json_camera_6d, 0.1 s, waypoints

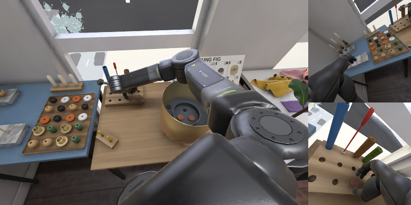R -155 -46 787, -1 60 80, 23 -78 58, 32, tips 14 23 124, 24 70 126, 7 70 125, -10 40 66, -22 39 60. L -547 208 253, -1 60 80, 36 75 -56, 96, tips 14 31 112, 21 -124 112, 4 -125 113, -13 -125 110, -29 -121 89. Base. Head -36 52. Camera 675, 2 -60 -80
{"right": {"position": [-0.155, -0.046, 0.787], "rotation": [-0.972, -0.195, 0.129, 0.234, -0.778, 0.583], "gripper": 0.032, "thumb": [0.014, 0.023, 0.124], "index": [0.024, 0.070, 0.126], "middle": [0.007, 0.070, 0.125], "ring": [-0.010, 0.040, 0.066], "little": [-0.022, 0.039, 0.060]}, "left": {"position": [-0.547, 0.208, 0.253], "rotation": [0.932, -0.282, 0.226, 0.361, 0.747, -0.559], "gripper": 0.096, "thumb": [0.014, 0.031, 0.112], "index": [0.021, -0.124, 0.112], "middle": [0.004, -0.125, 0.113], "ring": [-0.013, -0.125, 0.110], "little": [-0.029, -0.121, 0.089]}, "base": [0.000, 0.000, 0.000], "head": [-0.629, 0.904]}

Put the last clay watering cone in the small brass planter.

{"right": {"position": [-0.155, -0.038, 0.797], "rotation": [-0.973, -0.192, 0.126, 0.229, -0.778, 0.585], "gripper": 0.021, "thumb": [0.015, 0.027, 0.125], "index": [0.024, 0.062, 0.126], "middle": [0.007, 0.064, 0.125], "ring": [-0.010, 0.040, 0.066], "little": [-0.021, 0.039, 0.060]}, "left": {"position": [-0.547, 0.208, 0.253], "rotation": [0.934, -0.274, 0.227, 0.356, 0.747, -0.561], "gripper": 0.096, "thumb": [0.014, 0.032, 0.112], "index": [0.021, -0.124, 0.111], "middle": [0.004, -0.125, 0.113], "ring": [-0.013, -0.125, 0.110], "little": [-0.029, -0.121, 0.088]}, "base": [0.000, 0.000, 0.000], "head": [-0.614, 0.902]}
